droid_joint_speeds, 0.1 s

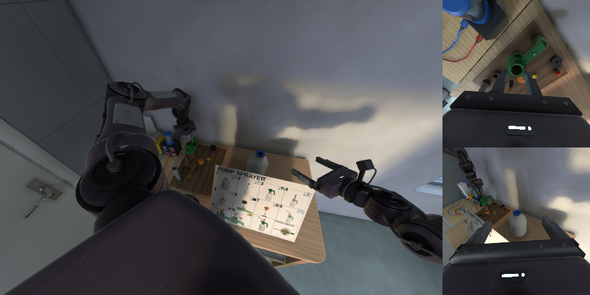R joints 96 35 -122 101 7 10 -94, 539 81 368, 25 89 -38, 96 -27 0, 110. L joints 86 78 -119 57 -61 17 -29, 373 662 173, 0 0 -100, 97 -23 0, 39. Torso joints 938. Base. Head 48 48. Camera 109 62 807, 44 50 -75, 75 -67 0

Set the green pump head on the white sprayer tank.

[0.00, 0.00, 0.00, -0.01, 0.00, 0.01, 0.00, 0.00, -0.30, -0.27, -0.05, -0.27, 0.21, 0.15, 0.12, 0.64, 0.000, 0.000, 0.000, 0.00, 0.00, 0.00]
